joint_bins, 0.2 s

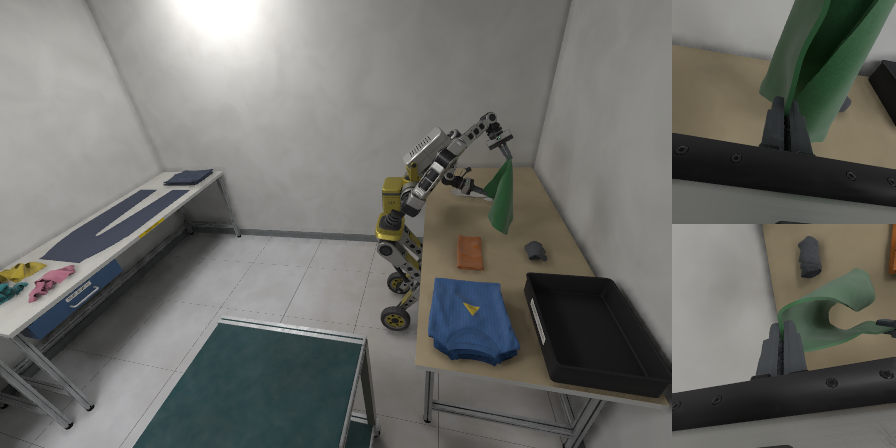R joints 149 -3 -119 47 -64 100 -53, 507 -77 1256, 51 -32 -80, -85 -6 -52, 3. L joints 133 7 -108 125 -127 83 120, 429 -35 1040, 93 -12 -35, -13 -99 0, 3. Torso joints 299. Base. Camera 148 -1687 1913, -29 79 -54, 96 26 -13

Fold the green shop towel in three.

129 130 129 130 130 128 129 4 130 139 131 135 131 121 120 4 128 128 128 128
